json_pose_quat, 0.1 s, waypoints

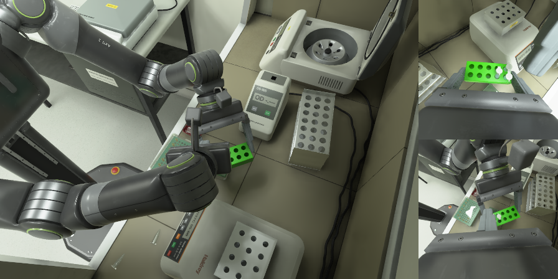R 594 142 239, -28 62 -74, 88 47 6, 0. L 630 179 161, 48 -50 -72, -71 -70 1, 100. Camera 772 -93 782, -28 41 -87, 89 44 -9
{"right": {"position": [0.594, 0.142, 0.239], "rotation": [0.296, -0.472, -0.803, -0.210], "gripper": 0.000}, "left": {"position": [0.630, 0.179, 0.161], "rotation": [0.147, 0.857, -0.356, 0.343], "gripper": 0.100}}

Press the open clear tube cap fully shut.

{"right": {"position": [0.609, 0.124, 0.246], "rotation": [0.207, -0.525, -0.795, -0.223]}, "left": {"position": [0.673, 0.182, 0.151], "rotation": [0.104, 0.892, -0.253, 0.361], "gripper": 0.090}}
